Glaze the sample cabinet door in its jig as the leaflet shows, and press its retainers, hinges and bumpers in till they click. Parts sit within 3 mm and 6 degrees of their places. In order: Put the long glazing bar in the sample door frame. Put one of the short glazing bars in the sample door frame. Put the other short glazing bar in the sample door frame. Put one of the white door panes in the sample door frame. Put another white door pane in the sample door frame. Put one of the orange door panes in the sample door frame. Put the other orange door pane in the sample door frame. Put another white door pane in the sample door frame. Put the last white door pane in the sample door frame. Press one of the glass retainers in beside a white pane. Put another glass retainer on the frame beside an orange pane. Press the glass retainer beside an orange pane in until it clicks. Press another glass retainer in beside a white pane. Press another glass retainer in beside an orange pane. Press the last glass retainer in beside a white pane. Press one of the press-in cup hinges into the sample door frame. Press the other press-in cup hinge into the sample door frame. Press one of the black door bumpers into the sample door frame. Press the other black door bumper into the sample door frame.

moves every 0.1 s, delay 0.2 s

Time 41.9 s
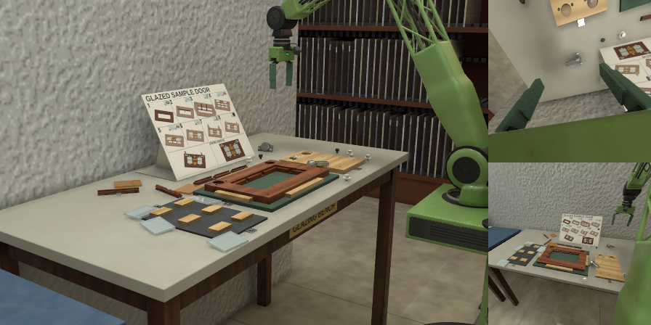C514 R534562788500600500443500418104e612452716

hold
R500502500
R500507500e500507500
R500513500e500514500
R500518500e500519500
R500522500e499521500
R500526500e499522501
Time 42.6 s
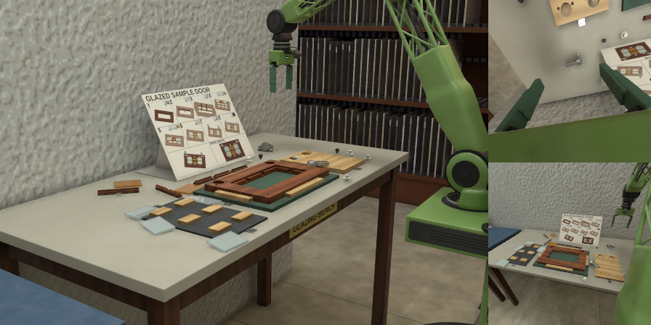C514 R534566788500600500443500418104e612455716

R499524500e499522501
R500522500e499521500
R500522500e500521500
R500522500e500521500
R500521500e500521500
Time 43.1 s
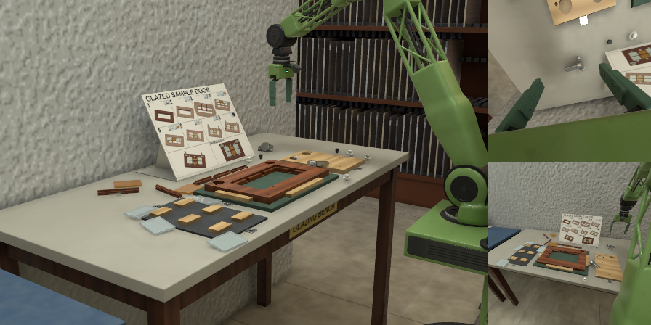C514 R534579788500600500443500418104e612467716

R500520500e500520500
R500518500e501519499
R500519500e500520500
R500520500e500520500
R500520500e500520500
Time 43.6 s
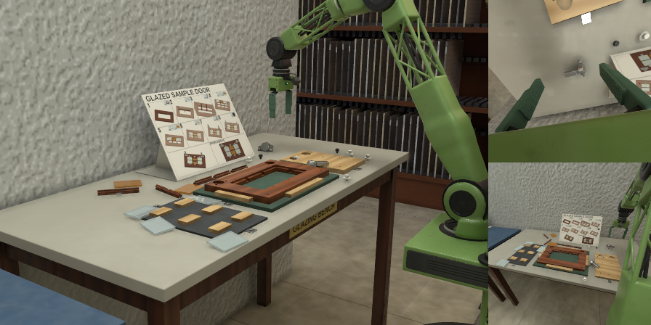C514 R534590788500600500443500418104e612478716

R500519500e500520500
R500519500e500520499
R500515500e501519499
R500508500e502514498
R500503500
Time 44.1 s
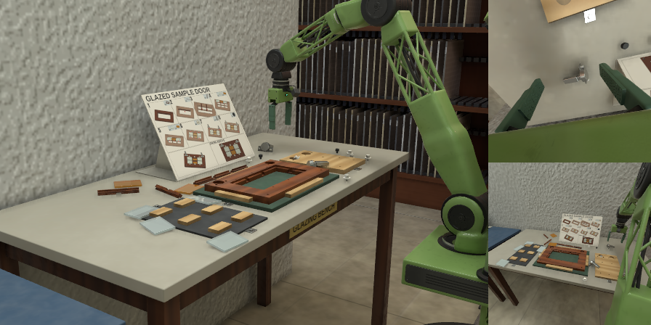C514 R534601788500600500443500418104e612489716

hold
hold
hold
hold
B500501502
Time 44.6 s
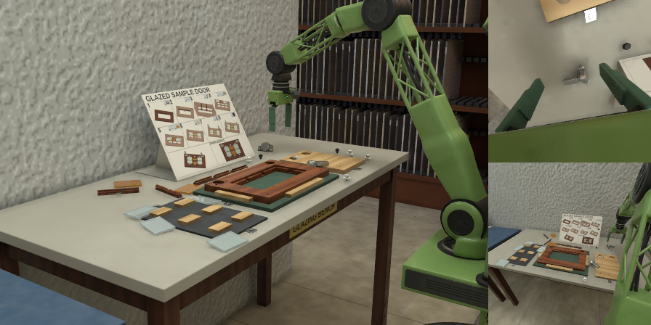C514 R534602788500600500443500418104e612493716

B500506512
B500513528
B500521544
B501527556
B502530565
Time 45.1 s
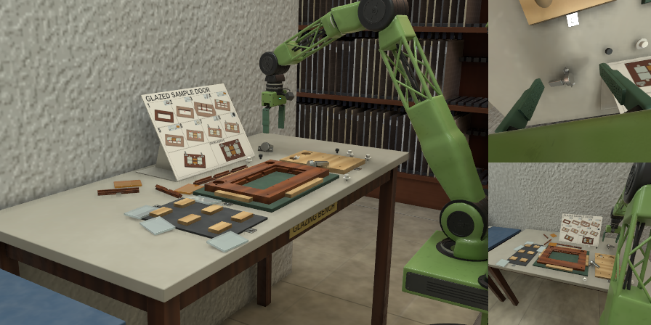C514 R525602776500600500447500415104e608493711

B503532569
B505532568
B507529563
B507524555
B506519543
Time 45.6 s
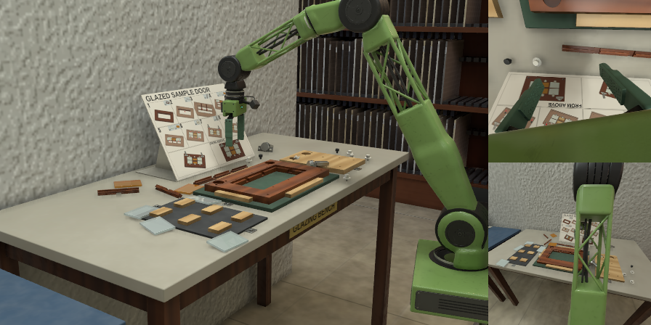C514 R489602719500600500470500405104e587493678

B504512527
B502505511
hold
hold
hold
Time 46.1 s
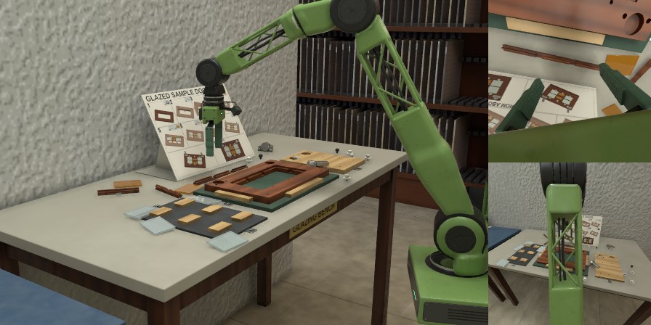C514 R476602692500600500481500402104e576493657

hold
hold
R500497500500498500500
R501494501500495500500
R503497503500491500500
R504502505500487500500
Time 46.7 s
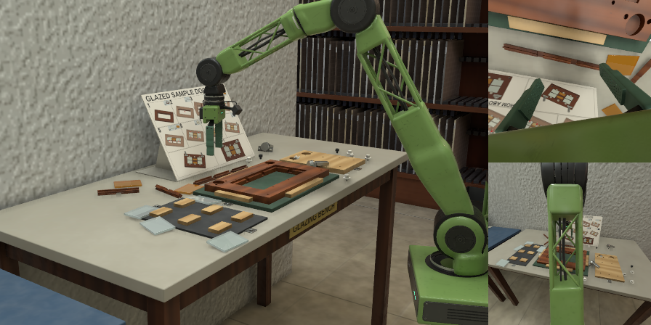C514 R476601692500600500483500402104e577493658

R504507506500485500500
R503509505500483500500
R503510504500482500500
R503509504500482500500
R503509504500483500500
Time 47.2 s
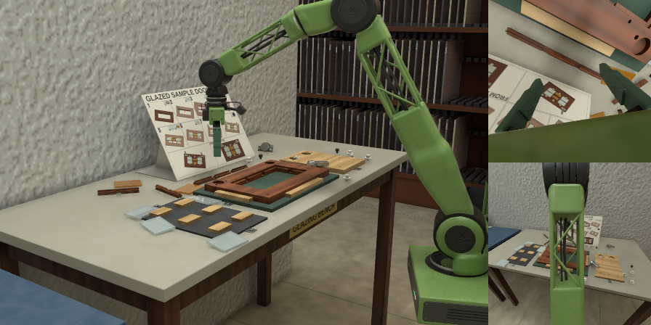C514 R478604695500600500510500401104e577493659

R502510503500483500460
R502509503500482500460
R502509503500482500460
R503510503500483500500
R503510502500483500500
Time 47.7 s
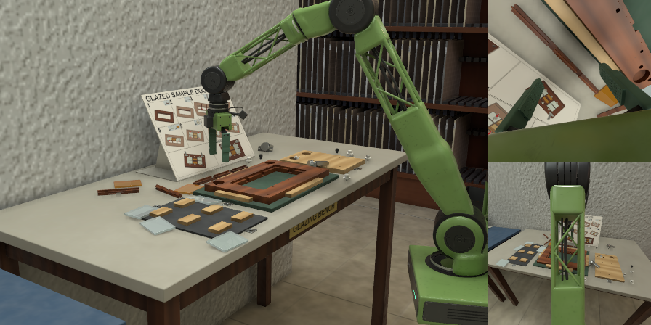C514 R479609697500600500543500410104e576493660

R502510503500482500500
R502510503500483500460
R502509503500485500460
R502508502500488500460
R501506501500491500468
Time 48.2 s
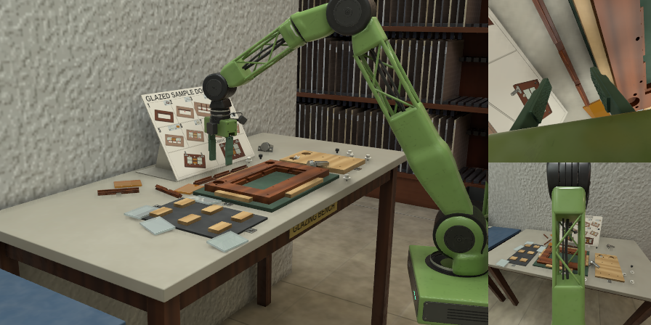C514 R481614698500600500569500428064e575494662

R500504501500494500500
R500503501500496500500
hold
hold
hold
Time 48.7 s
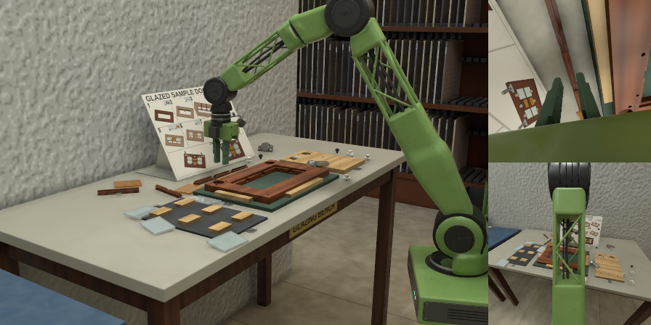C514 R481617699500600500578500438025e574495663

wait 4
R500504500
R500509499
R501512499
R501513500
R500515500
R500517500
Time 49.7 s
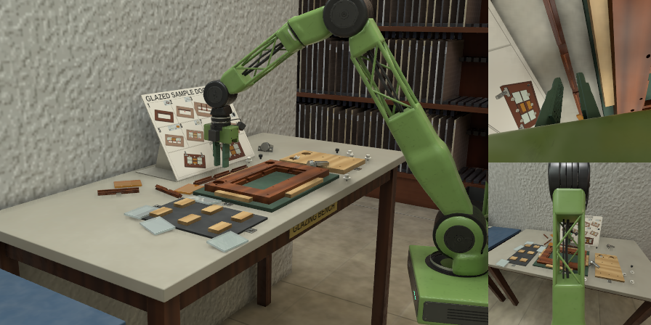C514 R481620698500600500578500438025e573496663

R500513500501499500500
R500510500
R500506499500500500500
R500504500
hold
